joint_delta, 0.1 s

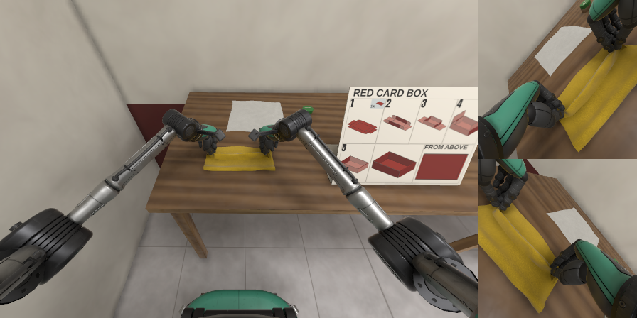R joints 40 20 -35 90 25 -72 16, 590 -97 832, 0 -1 -100, 95 30 0, 0, tips 17 43 124, 22 53 126, 4 46 125, -13 46 122, -27 49 109. L joints 45 26 -42 89 31 -67 20, 592 100 832, 1 -1 -100, -95 32 -1, 0, tips 15 -40 124, 22 -51 126, 4 -46 125, -13 -47 122, -28 -49 109. Torso joints 255. Base. Head 0 42. Camera 132 0 1305, 66 0 -75, 0 -100 0

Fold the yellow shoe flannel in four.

R505496499488501506496500t504537478i497477489m501491494r500500500l500501500 L505496500489501504496500t506462478i496525487m501509494r500499500l500499500 B500500500 E499500
